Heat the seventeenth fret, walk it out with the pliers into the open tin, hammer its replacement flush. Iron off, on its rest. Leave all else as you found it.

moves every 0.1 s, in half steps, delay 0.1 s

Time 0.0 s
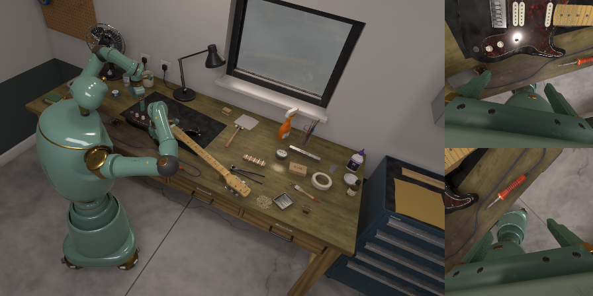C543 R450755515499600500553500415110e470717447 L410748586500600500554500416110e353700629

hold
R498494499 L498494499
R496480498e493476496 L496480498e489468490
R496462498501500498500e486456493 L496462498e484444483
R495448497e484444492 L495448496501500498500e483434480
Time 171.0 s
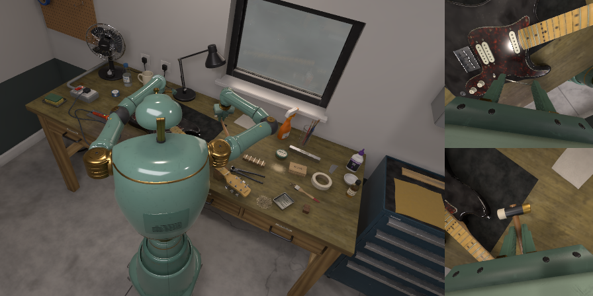C543 R525762586492596525595499531012e582714522 L439763585501600500523500403054e403721523

R455494460497470501500
R483498485
hold
hold
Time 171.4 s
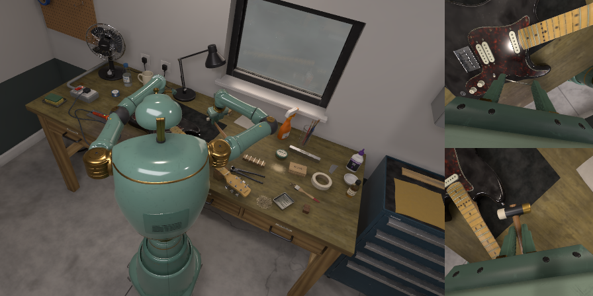C543 R517762580488597523588500547012e581713522 L439763585501600500523500403054e403721523

R499498497
B500504495
B501510487
B502517477
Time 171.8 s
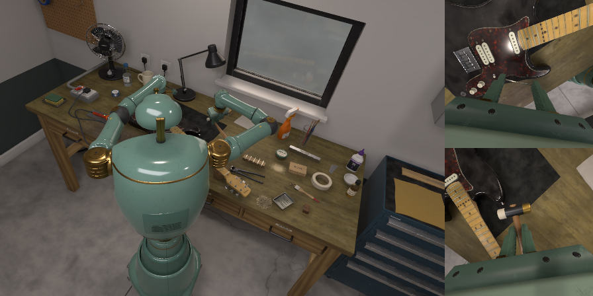C543 R518762579488597523589500546012e581713522 L440763585500600500522500402054e403721523

B503525468
B504532459
B505538451
B507544442
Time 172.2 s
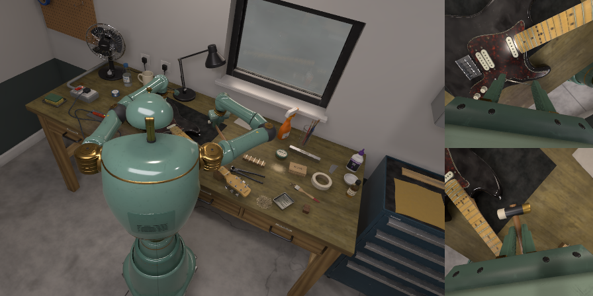C543 R520762572491597524593500537012e577714510 L443763586501600500511500401054e400721528

B508549436
B508554431
B509557426
L498498499 B510560422
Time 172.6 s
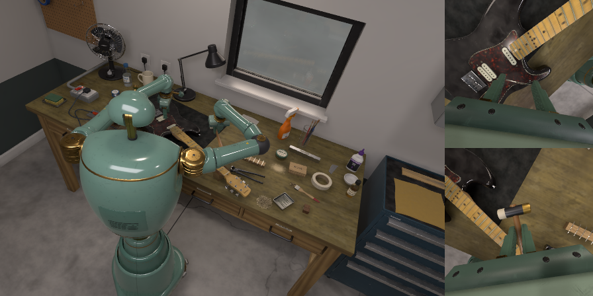C543 R522762558495597525598500518012e567714487 L449763587500600500492500400054e396721537

B510562420
B510563417
B511563418
B511563419
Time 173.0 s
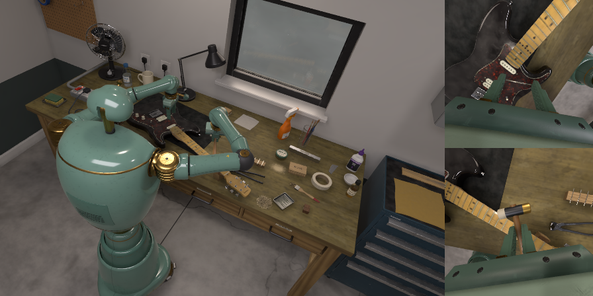C543 R520762540502597526600500494012e547714461 L456763586500600500468500405054e393721551

B510561420
B510559422
B509555428
B508552433
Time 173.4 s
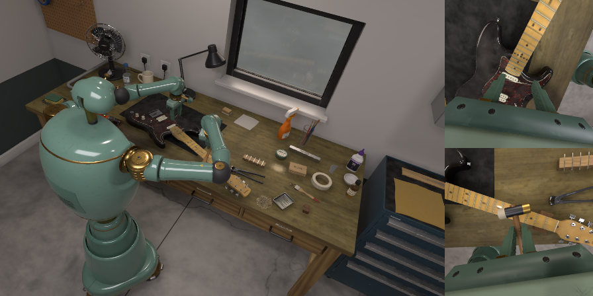C543 R514761525508597525596500471012e522714441 L463763584500600500447500415054e394721564

B507547439
B506542446
B505535454
B504529462
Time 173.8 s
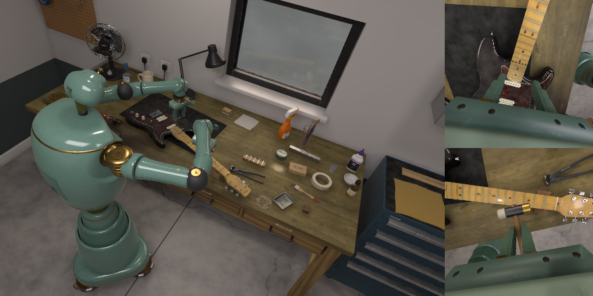C543 R508762514512597523589500454012e500714430 L468763581500600500433500426054e396721575

B502522472
B501515481
B501507490
hold
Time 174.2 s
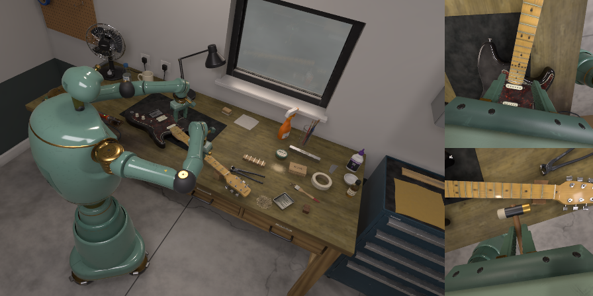C543 R505761510514597522585500448012e488714426 L469763580500600499427500431054e398721579

hold
hold
hold
L498536499
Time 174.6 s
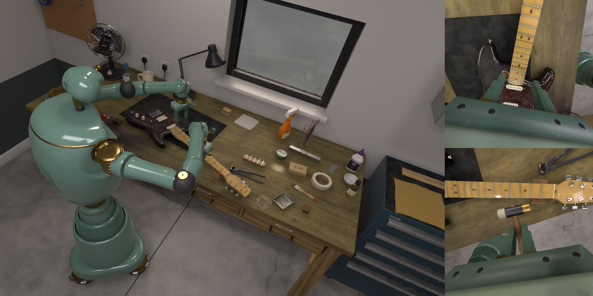C543 R505762509513597522585500448012e488714425 L470763579500600500427500431054e398721580

L500576496500498500500
L500594496500496500500
L497586496
L497552496
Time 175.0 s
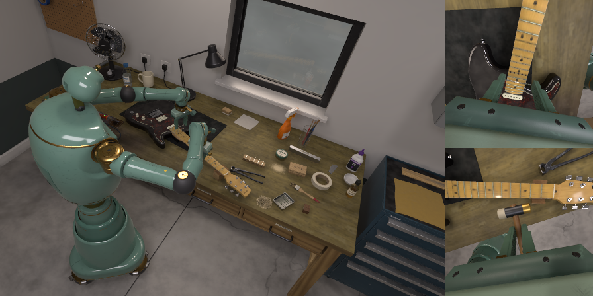C543 R505762509513597522585500448012e488714425 L470778579500600499428500430054e398728580

hold
hold
hold
L496514503
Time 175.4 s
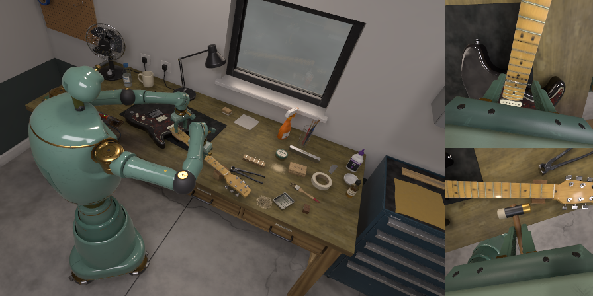C543 R505762509514597522585500448012e488713425 L470783578500600500429500430054e397732579

L496528505
L496530503
L500522500
hold
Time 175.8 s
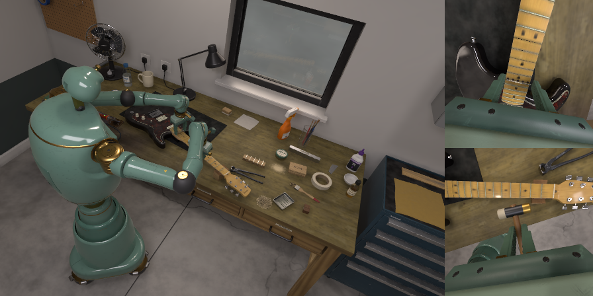C543 R505762509513597522585500448012e488714425 L469788579500600499428500430054e397735579

L498502499
hold
hold
L500502500
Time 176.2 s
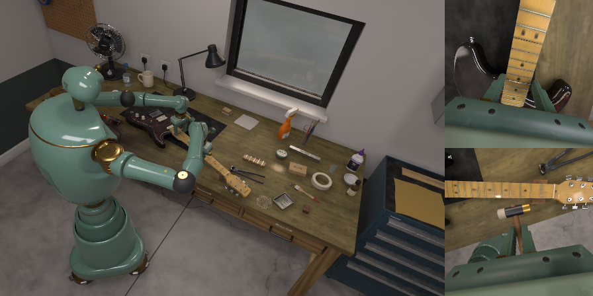C543 R505762509514597522585500448012e488713425 L469789579500600500428500430054e397735579

hold
hold
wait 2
L500500500
L501502498
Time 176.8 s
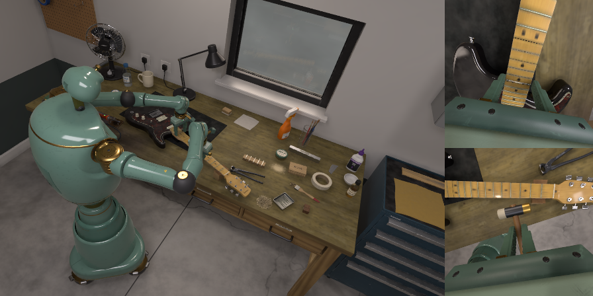C543 R505762509514597522585500448012e488714425 L470789579500600500428500430054e397735579

hold
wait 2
L497498501
L497500501
hold
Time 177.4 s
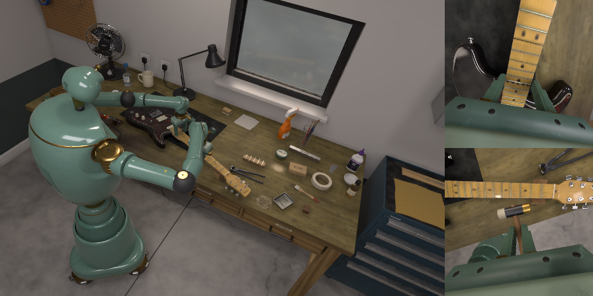C543 R505762509514597522585500448012e488714425 L470790579500600500428500430054e397735578

hold
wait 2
L500500500
hold
hold
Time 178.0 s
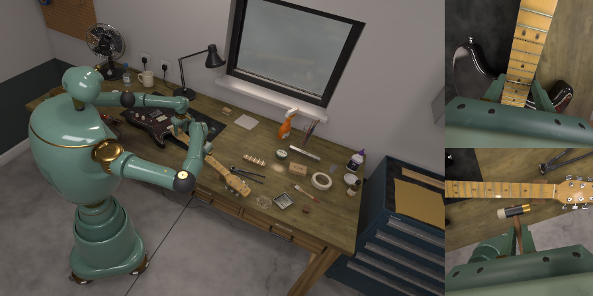C543 R505762509514597522585500448012e488714425 L470790579500600500428500430054e397736578

hold
hold
L498500499
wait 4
L498500499
hold
hold
hold
L500500500
hold
L500500500
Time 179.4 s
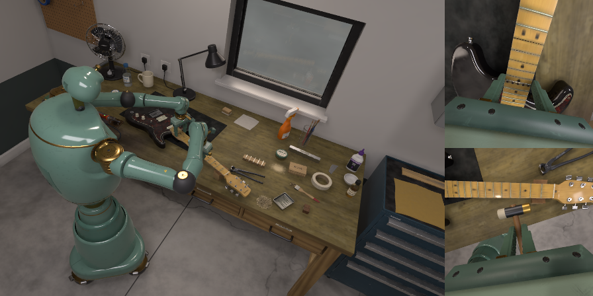C543 R505762509514597522585500448012e488714425 L470790579500600500428500430054e397736578

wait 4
L498502499
hold
hold
L498498499
L496494498
L495494502
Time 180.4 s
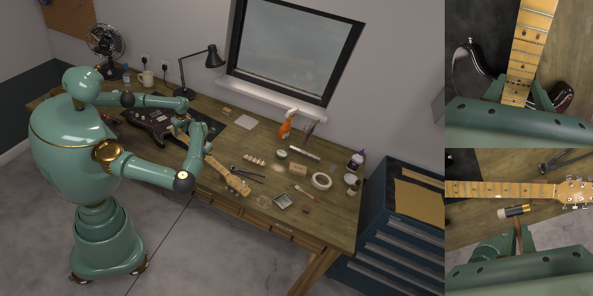C543 R505762509514597522585500448012e488714425 L470791579500600500428500430054e397736578

L490496506
L493500505
hold
hold
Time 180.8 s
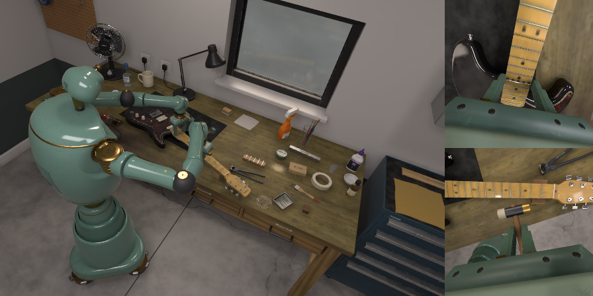C543 R505762509514597522585500448012e488714425 L468790580500600500428500430054e396736580

hold
hold
L498500499
L500500500
L500500500
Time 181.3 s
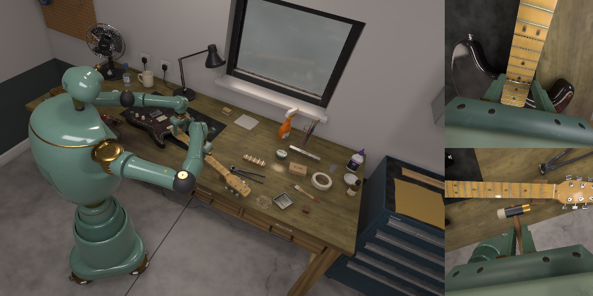C543 R505762509514597522585500448012e488713425 L469790580500600500428500430054e396736580

hold
hold
L498500499
hold
hold
L498500499
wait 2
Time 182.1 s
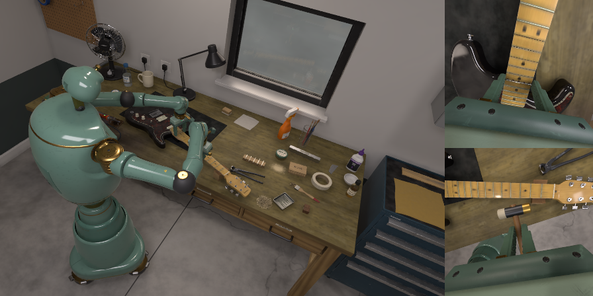C543 R505762509514597522585500448012e488714425 L469791580500600500428500430054e396736580

hold
L498500499
hold
hold
hold
L500500500
L500498500
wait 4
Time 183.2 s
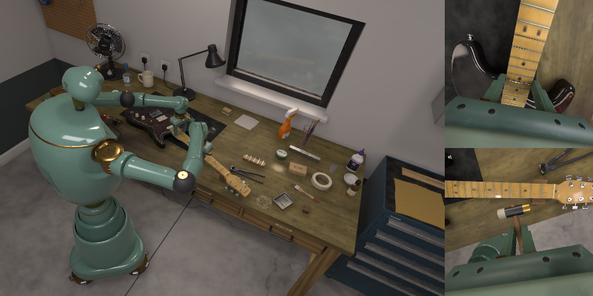C543 R505762509514597522585500448012e488714425 L469790580500600500428500430054e396736580

L500500500
hold
L498500499
hold
hold
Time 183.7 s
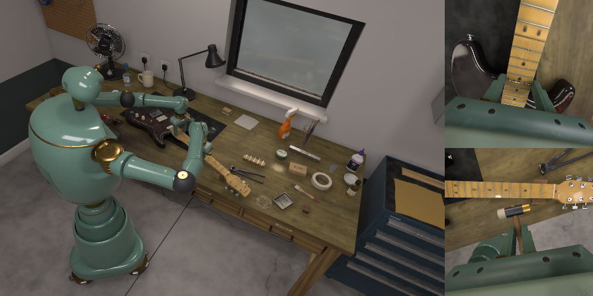C543 R505762509514597522585500448012e488713425 L469791580500600500428500430054e396736579

L500500500500500500512
hold
hold
L498498499
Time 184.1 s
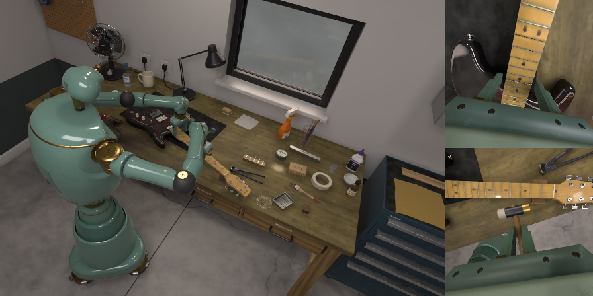C543 R505762509514597522585500448012e488714425 L469791580500600500428500430066e396736579

hold
hold
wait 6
L498478499
L498456499500500500503
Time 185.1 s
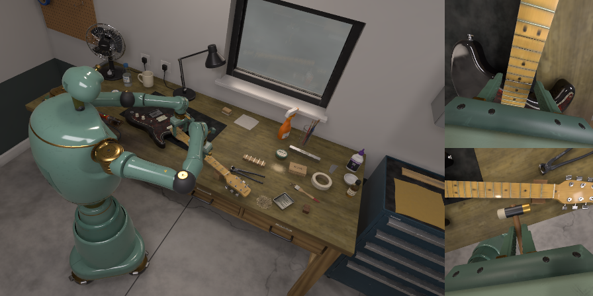C543 R505762509513597522585500448012e488714425 L469790580500600500429500430066e396736579

L492444503499500497500
L481444506497496496508
L460440514493492492500
R496498503500498496500 L438434521488488488507
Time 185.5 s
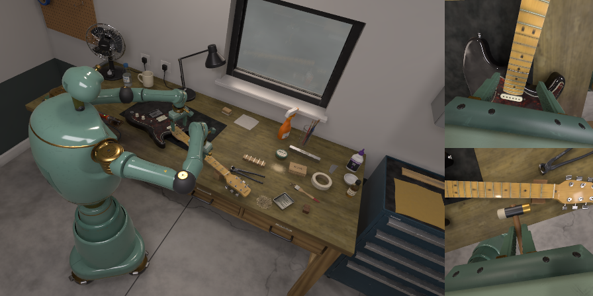C543 R505762509513597522585500448012e488714425 L466779581503600498430501429075e394733584

R488504525501490480500 L428432525486486484500
R478510549502480465500 L426434524483486485508
R475512561503476457500 L425434526483486485500
R474510563504474455500 L432438525485486486500
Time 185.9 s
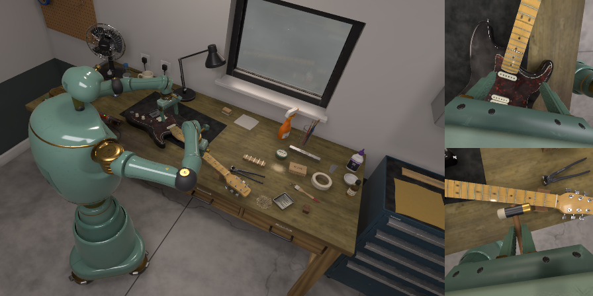C543 R502763516528593524589485456012e489714429 L452765586515598489437501422090e377732601

R472508562504474455500 L458460513
R471508564503474457500 L483484503496498498500
R474510563503474457500
R471510564504474455500
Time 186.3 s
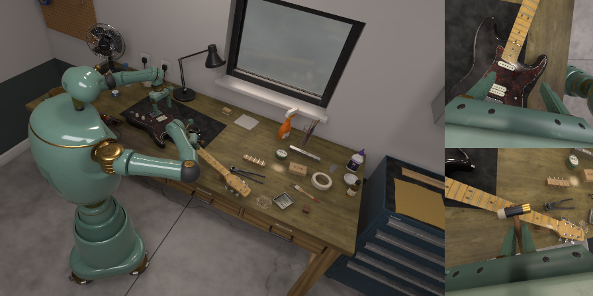C543 R497766530551580532586457472012e492716441 L445758589521597485441501419090e366730609

R468506565504474455500
R466506566504474455500e498520577
R466506564502474454500
R466506564502474454500
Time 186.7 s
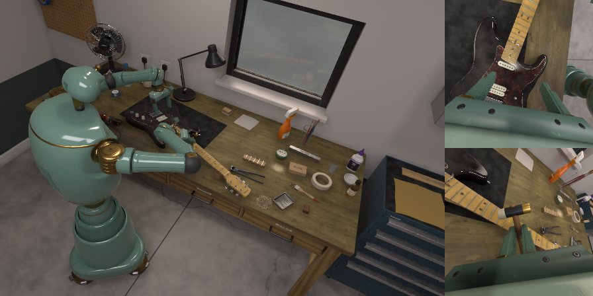C543 R491768543567559544571431486012e492721457 L444758589521597485441500419090e366730609

R466506564504476455500
R465508563504474455500
R463508562504474455500e477524565
R463506562504474455500e475514564
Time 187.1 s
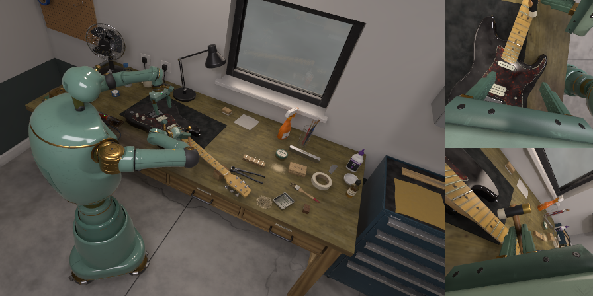C543 R484770557573535558546411496012e490728472 L445758589521597485441500419090e366730609

R462506564502474454500e474512563
R462508564501474456500e473510560
R463508562501476456500e468508560
R464508556502476459500e468504556
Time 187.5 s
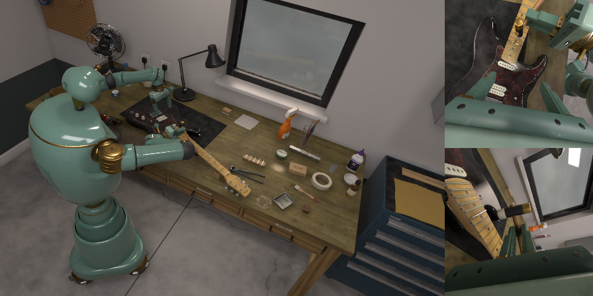C543 R476772571569511572515401500012e484731485 L445758589521597485441500419090e366730609

R476504535502484474500
hold
hold
hold
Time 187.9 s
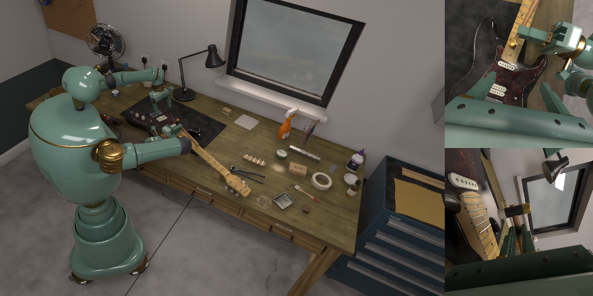C543 R472773578563500578500400500012e480731493 L445758589521597485441500419090e366730609

hold
hold
L531506491506506510481
L562514483514514518462
L578518478519518520500
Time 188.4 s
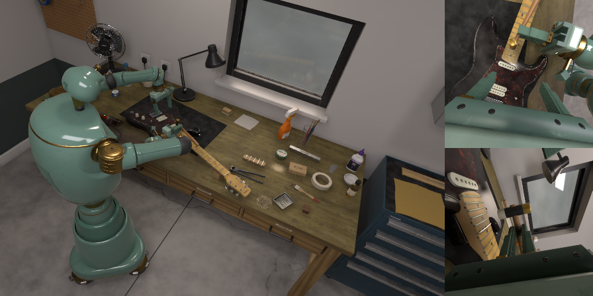C543 R472773578563500578500400500012e480731493 L447758589519597486440500420075e370729607

L573518478519518520490
L555522483516514517500
L538528490513510511500
L522536495
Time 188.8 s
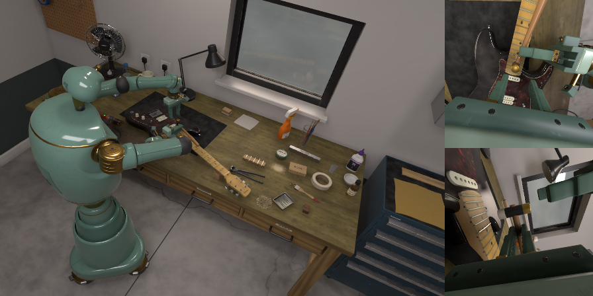C543 R473773577563500578500400500012e480731493 L461763584502600496431499428042e389723592

L510542498504502502500
L503544499
R498498499 L501542498
L501526498
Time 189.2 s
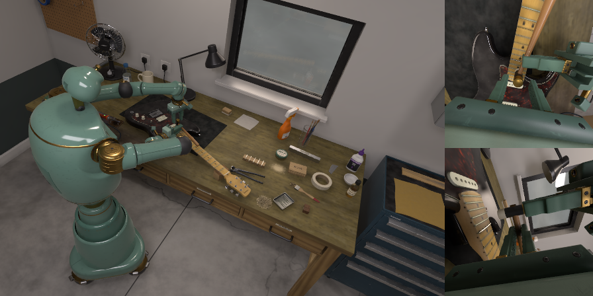C543 R473773578563500578500400500012e480731493 L464771584499600499429499430042e393727587

hold
hold
L498498499501500498460
L498498499501500498460
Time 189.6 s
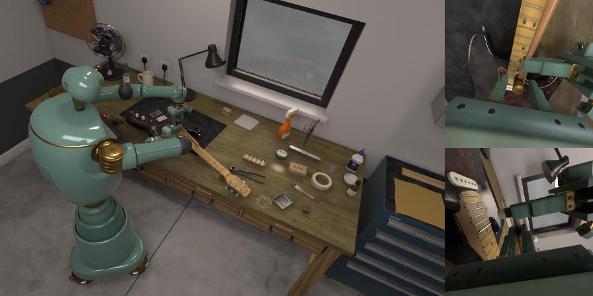C543 R473773577563500578500400500012e480731493 L465775584500600500429500430042e393729586

L498500499500500500460
hold
hold
hold
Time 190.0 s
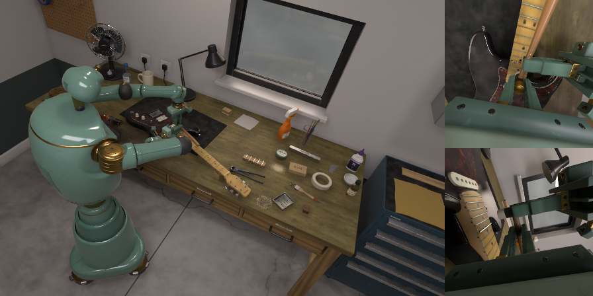C543 R472773577563500578500400500012e480731493 L465775584500600500429500430018e393729587

R498498499501500498500
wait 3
R500498500500500500530
hold
hold
